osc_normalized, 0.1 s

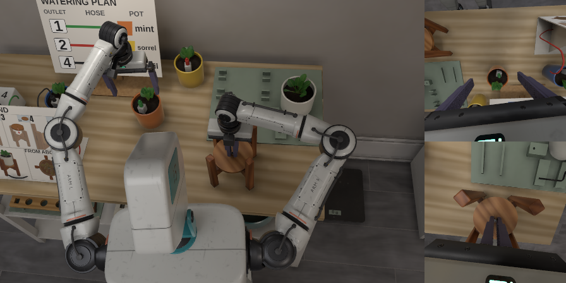R 411 -131 131, 0 0 -100, -14 -99 0, 9. L 583 176 252, 0 0 -100, 0 100 0, 128. Base. Camera -232 -167 1354, 49 7 -87, 1 -100 -8

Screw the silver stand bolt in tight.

[0.000, -0.003, -0.001, 0.013, 0.002, -0.041, 1.00, 0.000, 0.000, 0.000, 0.000, 0.000, 0.000, -1.00, 0.000, 0.000, 0.000]
